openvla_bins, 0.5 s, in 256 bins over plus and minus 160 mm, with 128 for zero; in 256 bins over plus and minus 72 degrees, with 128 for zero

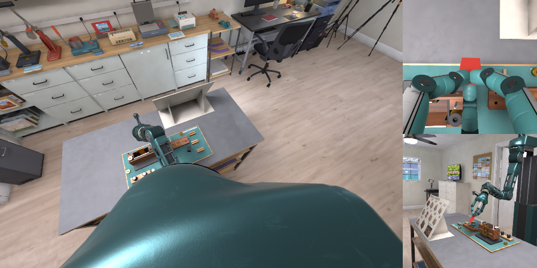R -311 -5 784, -20 1 98, 97 13 19, 1, tips 0 -8 151, 7 4 152, -10 6 153. Base. Camera 858, 0 -50 -87

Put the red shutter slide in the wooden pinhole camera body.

80 164 109 89 157 116 0 128 128 128 128 128 128 128 128 128 128 128 128
